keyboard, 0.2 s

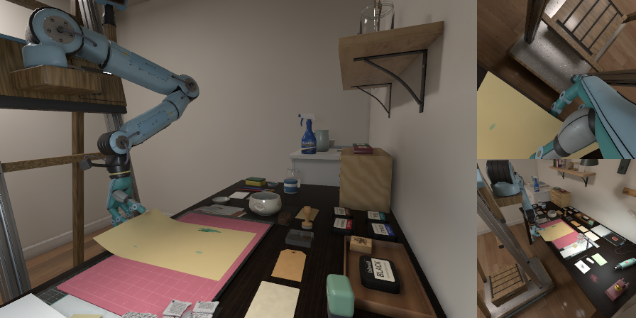R -322 266 684, 63 73 -26, -68 68 28, 95, tips 20 -14 123, 21 50 123, 4 142 112, -10 40 66, -22 40 60. Camera 307, 0 13 99, 100 3 0

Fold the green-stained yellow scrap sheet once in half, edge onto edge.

> d1 r2 x1
